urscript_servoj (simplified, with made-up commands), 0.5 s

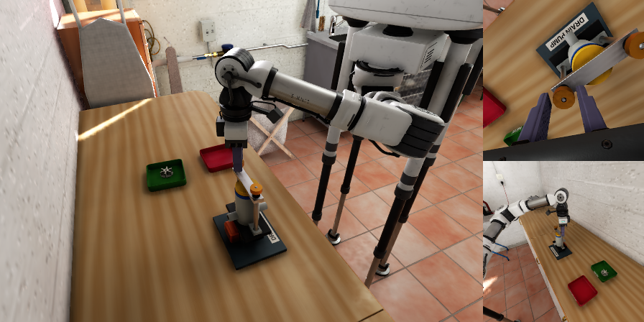R joints -39 103 72 98 74 105 164, 718 -103 1140, 0 0 -100, 74 67 0, 34. Torso joints 687. Base. Camera 1114 306 1561, -57 -57 -60, -70 72 -2
servoj([-0.6726, 1.7943, 1.2576, 1.7102, 1.2994, 1.8393, 2.8622])
rq_move(177)
set_torso([0.687])
set_base([0.000, 0.000, 0.0000])

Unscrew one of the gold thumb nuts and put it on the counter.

servoj([-0.6723, 1.7937, 1.2567, 1.7100, 1.2986, 1.8395, 2.8666])
rq_move(255)
set_base([0.000, 0.000, 0.0001])
